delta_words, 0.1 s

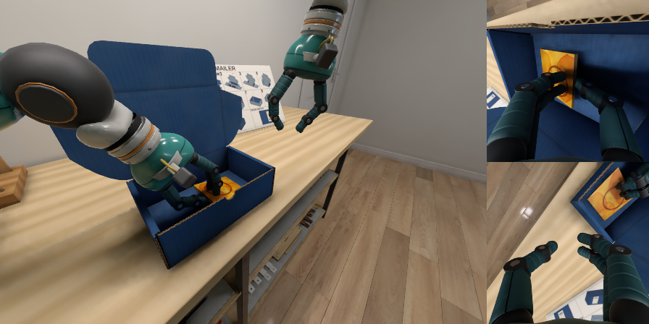R 99 99 340, -17 98 0, -98 -17 -1, 30, tips 0 -24 145, 12 22 147, -12 23 146. L -72 213 251, 41 84 36, -62 55 -57, 12, tips 0 19 148, 12 -10 146, -12 -10 147. Base. Head 0 30. Camera 248, 0 50 87, 100 0 0

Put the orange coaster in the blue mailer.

R right 0 open 1t500500500i500500500m500501500 L left 12 up 3 near 10 tipnear 1 tipleft 2 open 1t500500499i500497499m500498499 B500500500
